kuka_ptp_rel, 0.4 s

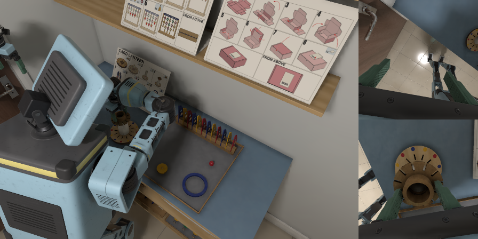R joints 108 13 -93 88 -92 86 7, 478 -4 160, 0 0 -100, 93 -36 0, 66. L joints 167 66 -114 100 -63 116 -145, 377 414 463, 0 1 -100, 0 -100 -1, 110. Torso joints 462. Base. Camera -287 -538 1157, 63 17 -76, 26 -97 0

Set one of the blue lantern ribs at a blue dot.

R: PTP_REL {A1 4.40, A2 4.50, A3 3.49, A4 3.20, A5 4.19, A6 4.57, A7 2.69}
R: GRIP(25.5)
L: PTP_REL {A1 -0.06, A2 -0.22, A3 0.00, A4 -0.03, A5 0.08, A6 -0.09, A7 0.13}
